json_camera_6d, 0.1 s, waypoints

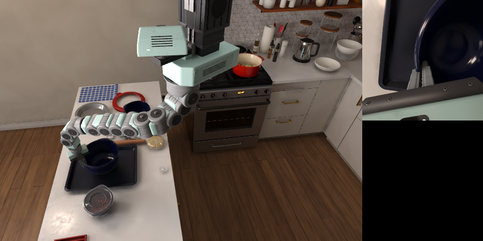R -591 274 1572, 7 72 69, 83 -43 36, 3. Base. Camera 1337, 0 -75 -66
{"arm": {"position": [-0.591, 0.274, 1.572], "rotation": [-0.552, -0.553, 0.624, 0.831, -0.426, 0.357], "gripper": 0.003}, "base": [0.000, 0.000, 0.000]}

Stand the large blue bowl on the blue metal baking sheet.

{"arm": {"position": [-0.591, 0.273, 1.572], "rotation": [-0.551, -0.554, 0.624, 0.831, -0.429, 0.354], "gripper": 0.000}, "base": [0.000, 0.000, 0.000]}
